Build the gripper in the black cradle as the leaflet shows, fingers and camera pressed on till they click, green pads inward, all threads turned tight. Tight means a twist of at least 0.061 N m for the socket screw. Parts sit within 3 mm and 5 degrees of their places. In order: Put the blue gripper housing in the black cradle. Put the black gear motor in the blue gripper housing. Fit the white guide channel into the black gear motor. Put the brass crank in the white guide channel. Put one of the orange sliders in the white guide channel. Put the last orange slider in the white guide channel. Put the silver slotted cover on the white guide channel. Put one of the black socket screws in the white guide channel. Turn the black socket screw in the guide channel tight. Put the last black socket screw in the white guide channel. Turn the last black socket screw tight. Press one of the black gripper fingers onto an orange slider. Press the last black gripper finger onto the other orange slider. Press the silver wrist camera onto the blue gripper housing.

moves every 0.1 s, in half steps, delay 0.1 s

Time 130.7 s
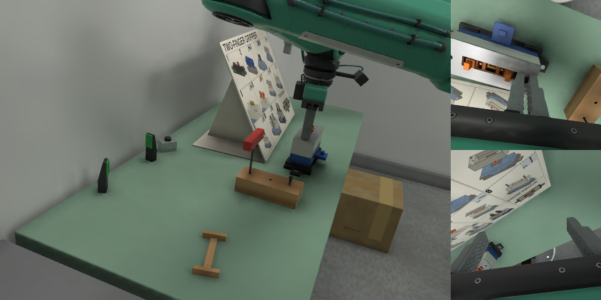C524 R559550552500600500567500574110e650511568 L558585467501600501474501403006e507503393

L501498498500500500512
hold
hold
hold
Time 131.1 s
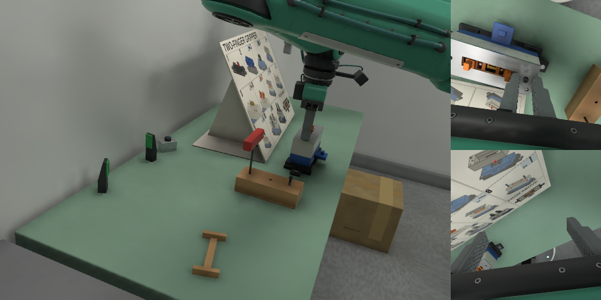C524 R559550552500600500567500574110e650511568 L557585467501600501474501403018e507503393

L503496499
L501482491500492500500
L495468476500480500500
L484476447500462500500e499486437
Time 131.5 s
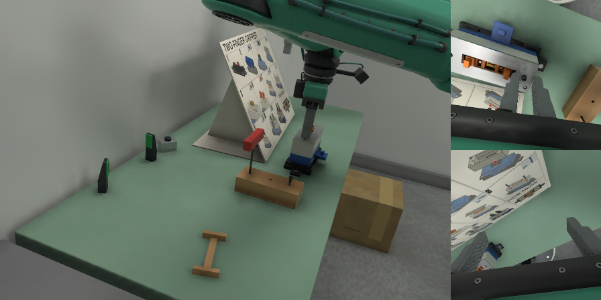C524 R559550552500600500567500574110e650511568 L557582466501600501478501402018e507503392

L474494421500446500500
L469510406500438500500
L466520399499434502500
L467522400497434501500
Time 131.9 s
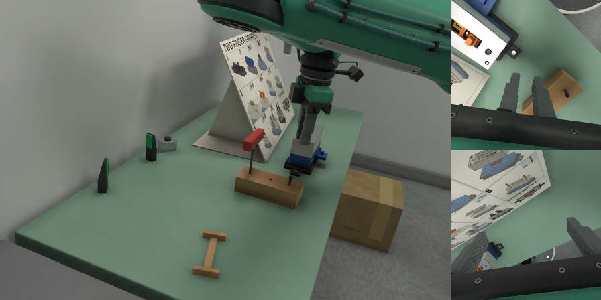C524 R559550552500600500567500574110e650510568 L552582450500600501517501401018e507502374

L471522407498436499500
L477518424500448500500e526522407
L483514442499462502500
L492506470499480502500
